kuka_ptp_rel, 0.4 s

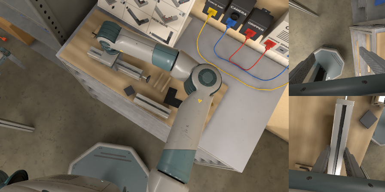R joints 87 18 -85 95 -92 95 5, 599 -20 901, 0 0 -100, -95 31 0, 38. L joints 90 64 -62 131 -71 111 -45, 422 332 1040, 0 0 -100, 91 -42 0, 128. Torso joints 638. Base. Camera 240 -182 1867, 24 2 -97, 15 -99 1

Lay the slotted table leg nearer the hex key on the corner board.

R: PTP_REL {A1 0.34, A2 -2.02, A3 0.07, A4 -1.79, A5 0.48, A6 -0.14, A7 -29.70}
R: GRIP(27.7)
